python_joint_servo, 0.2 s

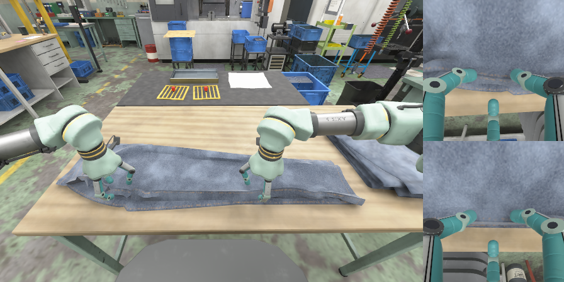R joints 98 38 -103 120 -117 96 -8, 418 -150 54, 0 0 -100, -49 -87 0, 55, tips 0 -36 146, 31 18 146, -31 17 147. L joints 86 61 -86 119 -128 111 -43, 421 308 53, 0 0 -100, 43 -90 0, 55, tips 0 36 146, 31 -18 146, -31 -18 147. Torso joints 297. Base. Head 0 41. Camera 110 1 519, 75 0 -66, 0 -100 0
right.servo_j([1.716, 0.662, -1.794, 2.101, -2.045, 1.671, -0.140])
right.gripper.move(0.055)
right.move_thumb(0.000, -0.036, 0.146)
right.move_index(0.031, 0.018, 0.146)
right.move_middle(-0.031, 0.017, 0.147)
left.servo_j([1.496, 1.073, -1.507, 2.072, -2.237, 1.932, -0.756])
left.gripper.move(0.055)
left.move_thumb(0.000, 0.036, 0.146)
left.move_index(0.031, -0.018, 0.146)
left.move_middle(-0.031, -0.018, 0.147)
torso.move(0.297)
base.move(0.000, 0.000, 0.000)
head.move(0.001, 0.720)

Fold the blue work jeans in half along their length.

right.servo_j([1.673, 0.658, -1.812, 2.100, -2.085, 1.641, -0.116])
right.gripper.move(0.056)
right.move_middle(-0.032, 0.018, 0.147)
left.servo_j([1.446, 1.072, -1.516, 2.059, -2.259, 1.881, -0.740])
left.gripper.move(0.056)
left.move_index(0.031, -0.018, 0.147)
